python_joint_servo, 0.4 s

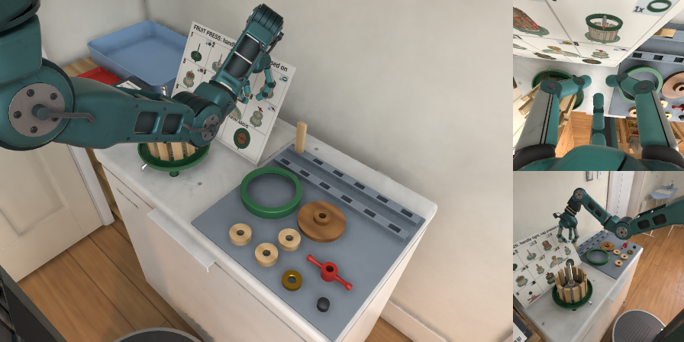R joints -19 47 72 35 -93 132, 591 250 211, 2 5 -100, -22 -97 -5, 27, tips 0 -22 152, 19 11 152, -19 11 152. Torso joints 759. Base. Camera 88 -459 789, 42 57 -71, 81 -59 1
arm.servo_j([-0.332, 0.826, 1.265, 0.616, -1.616, 2.310])
arm.gripper.move(0.027)
arm.move_thumb(0.000, -0.022, 0.152)
arm.move_index(0.019, 0.011, 0.152)
arm.move_middle(-0.019, 0.011, 0.152)
torso.move(0.759)
base.move(0.000, 0.000, 0.000)

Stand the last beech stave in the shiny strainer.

arm.servo_j([-0.170, 0.827, 1.218, 0.523, -1.454, 2.417])
arm.move_thumb(0.000, -0.021, 0.152)
